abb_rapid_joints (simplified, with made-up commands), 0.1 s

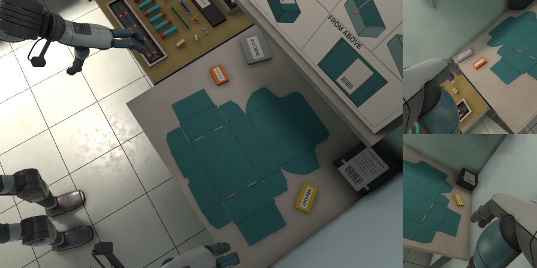R joints 47 19 16 114 22 -107 -6, 685 -416 227, 0 0 -100, 100 0 0, 119, tips 21 -14 152, 30 130 154, 6 130 155. L joints 53 40 -34 129 29 -98 48, 623 166 183, 0 0 -100, -100 0 0, 119, tips 21 44 130, 30 -160 131, 6 -160 131. Torso joints 495. Base. Camera 753 -397 934, 6 33 -94, 94 -34 -6
T_ROB_R: MoveAbsJ [47.3,19.3,15.5,113.6,22.3,-106.7,-5.9], v10, fine, tool0;
T_ROB_R: g_MoveTo 119.0;
T_ROB_R: Set_thumb [21.3,-13.5,151.9];
T_ROB_R: Set_index [30.0,129.6,153.6];
T_ROB_R: Set_middle [5.7,130.2,154.5];
T_ROB_L: MoveAbsJ [52.8,40.0,-34.1,128.6,28.9,-97.9,48.1], v10, fine, tool0;
T_ROB_L: g_MoveTo 119.0;
T_ROB_L: Set_thumb [21.0,44.4,130.1];
T_ROB_L: Set_index [30.0,-160.0,130.7];
T_ROB_L: Set_middle [5.6,-160.2,131.4];
Set_torso [495.0];
Set_base [0.0,0.0,0.0];

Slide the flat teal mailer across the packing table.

T_ROB_R: MoveAbsJ [47.4,22.0,14.1,113.9,25.0,-105.7,-3.2], v150, fine, tool0;
T_ROB_L: MoveAbsJ [52.1,38.0,-31.7,129.1,27.5,-99.6,46.0], v100, fine, tool0;
T_ROB_L: Set_thumb [20.9,44.6,129.9];
T_ROB_L: Set_index [29.9,-160.0,130.7];
T_ROB_L: Set_middle [5.7,-160.4,131.3];
Set_torso [485.5];
Set_base [0.0,0.2,0.0];
